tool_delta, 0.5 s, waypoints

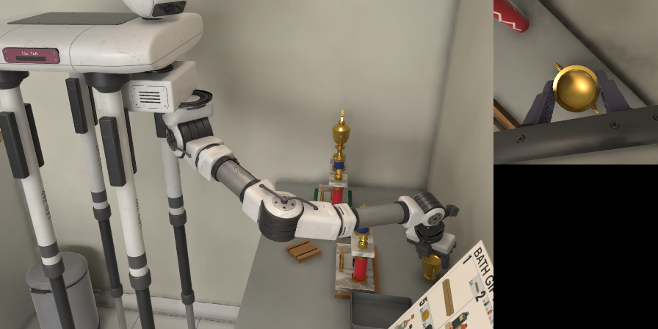R 484 793 1022, 31 90 30, 71 -1 -71, 54. Base. Camera 856, -1 44 90, 100 3 0

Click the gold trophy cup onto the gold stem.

R534492411500500500491 B500500500
